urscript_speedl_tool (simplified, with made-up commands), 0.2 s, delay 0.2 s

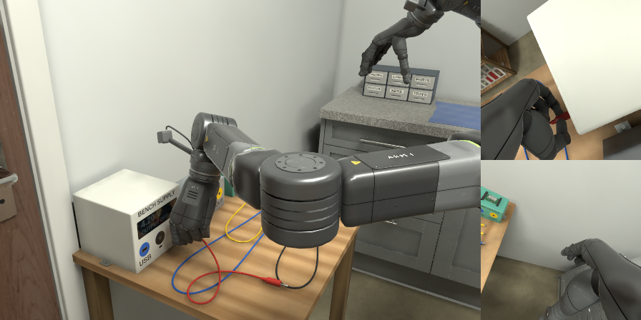R 351 197 1002, 0 100 0, -66 0 75, 96, tips 15 -12 123, 21 106 124, 4 106 125, -13 107 122, -28 104 102. L -93 469 707, 5 93 35, 42 -34 84, 0, tips 18 -36 106, 19 -55 108, 6 -45 62, -10 -43 56, -22 -42 51. Base. Camera 501, 0 39 92, 100 -1 0

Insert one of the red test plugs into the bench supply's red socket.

right: speedl(in_tool([0.000, 0.000, 0.000, 0.00, 0.00, 0.00]), a=5)
right: rq_move(0)
right: set_thumb([0.000, 0.000, 0.000])
right: set_index([0.000, 0.000, 0.000])
right: set_middle([0.000, 0.000, 0.000])
right: set_ring([0.000, 0.000, 0.000])
right: set_little([0.000, 0.000, 0.000])
left: speedl(in_tool([0.016, -0.001, 0.004, 0.00, 0.00, 0.00]), a=5)
left: rq_move(255)
left: set_thumb([0.000, 0.000, 0.000])
left: set_index([0.000, 0.000, 0.000])
left: set_middle([0.000, 0.000, 0.000])
left: set_ring([0.000, 0.000, 0.000])
left: set_little([0.000, 0.000, 0.000])
set_base([0.000, 0.000, 0.00])
